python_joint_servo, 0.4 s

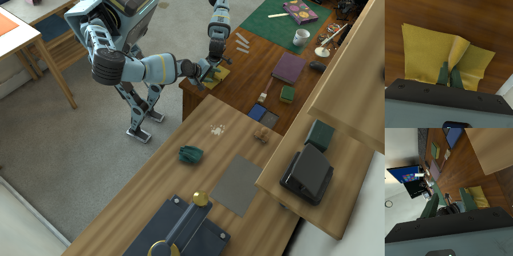R joints 139 45 -129 115 -126 11 -44, 548 -96 961, 46 67 -58, -33 -47 -82, 50. L joints 101 26 -100 95 74 -75 63, 477 98 755, 0 0 -100, -17 -99 0, 7. Torso joints 409. Base. Camera 792 -906 1827, -20 49 -85, 90 44 4
right.servo_j([2.421, 0.779, -2.259, 2.013, -2.196, 0.187, -0.769])
right.gripper.move(0.050)
left.servo_j([1.756, 0.447, -1.747, 1.654, 1.290, -1.310, 1.098])
left.gripper.move(0.007)
torso.move(0.409)
base.move(0.000, 0.000, 0.000)

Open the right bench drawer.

left.servo_j([1.809, 0.470, -1.704, 1.715, 1.339, -1.378, 1.112])
left.gripper.move(0.005)
